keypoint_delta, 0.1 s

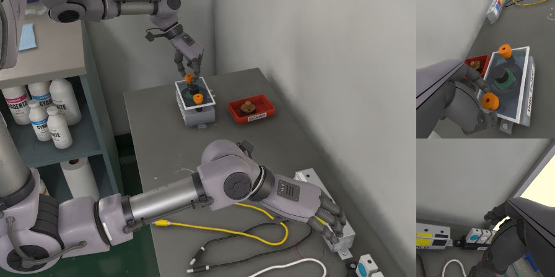R 163 655 501, 29 96 6, 93 -27 -24, 96, tips 15 -12 123, 26 105 124, 5 106 125, -16 106 122, -40 102 103. L -95 740 1163, -2 100 1, -84 -2 54, 19, tips 15 -24 123, 23 -70 125, 5 -45 63, -12 -43 55, -28 -40 51. Base. Camera 838, -3 66 75, 100 5 0

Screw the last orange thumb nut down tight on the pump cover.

R500500500501500500501499500 L498499500492500481513500514t500501500i500500500m500500501r500501501l500500501
